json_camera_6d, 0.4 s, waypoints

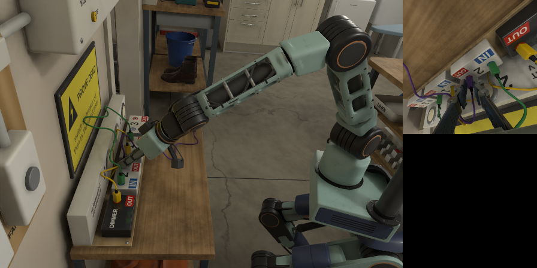R -207 74 872, -65 43 63, -42 48 -77, 17. Base. Camera 645, 10 -82 -57
{"arm": {"position": [-0.207, 0.074, 0.872], "rotation": [0.631, 0.764, 0.136, -0.422, 0.485, -0.766], "gripper": 0.017}, "base": [0.000, 0.000, 0.000]}

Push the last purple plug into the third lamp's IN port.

{"arm": {"position": [-0.205, 0.073, 0.871], "rotation": [0.632, 0.763, 0.134, -0.423, 0.485, -0.766], "gripper": 0.027}, "base": [0.000, 0.000, 0.000]}
